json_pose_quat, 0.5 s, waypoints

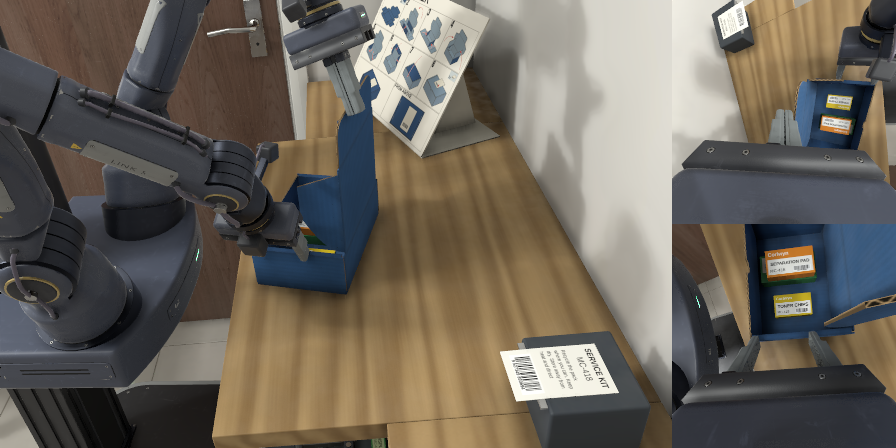R 376 -113 933, 10 48 -87, 98 -21 0, 70. L 504 -61 1141, 30 -28 -91, -91 20 -36, 0. Base. Camera 562 -882 1507, -10 82 -56, 99 6 -8
{"right": {"position": [0.376, -0.113, 0.933], "rotation": [0.159, -0.752, -0.609, -0.197], "gripper": 0.070}, "left": {"position": [0.504, -0.061, 1.141], "rotation": [0.036, -0.598, 0.773, -0.208], "gripper": 0.000}, "base": [0.000, 0.000, 0.000]}

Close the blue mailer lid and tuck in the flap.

{"right": {"position": [0.376, -0.112, 0.921], "rotation": [0.150, -0.754, -0.611, -0.189]}, "left": {"position": [0.506, -0.061, 1.133], "rotation": [0.040, -0.600, 0.770, -0.213], "gripper": 0.005}}
